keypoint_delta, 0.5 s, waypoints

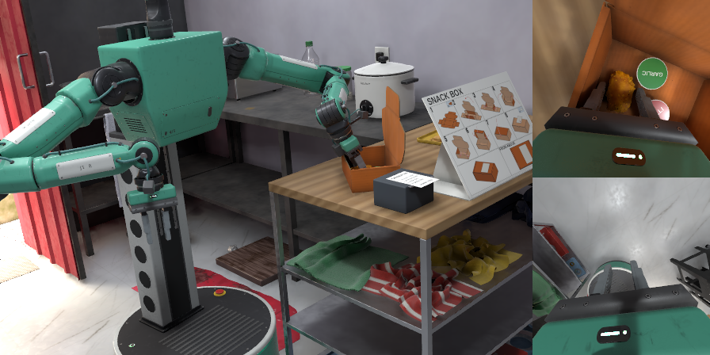R -320 587 1384, 3 99 -12, -93 -2 -36, 34. L 239 611 1838, 41 91 8, 21 -1 -98, 57. Base. Camera 629, -3 32 95, 100 10 0

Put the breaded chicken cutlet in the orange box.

R500500500501500500501500500 L500473501500500495499500504 B500500500
